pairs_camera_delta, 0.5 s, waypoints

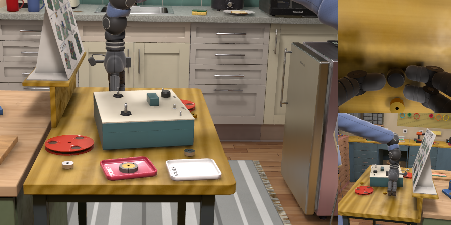R -171 -28 1817, -1 96 29, -3 -29 96, 26, tips 0 -24 157, 15 24 159, -15 24 158. Base. Camera 512, 2 -96 -29

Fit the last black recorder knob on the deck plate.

position x=+0 y=+4 z=+1 rotation rx=+0.0 ry=+0.0 rz=+0.1 grip=+2 thumb thumb_x=+0 thumb_y=+0 thumb_z=+2 index index_x=+0 index_y=-1 index_z=+2 middle middle_x=+0 middle_y=-1 middle_z=+1 | base forward=+0 left=+0 turn_left=+0.0
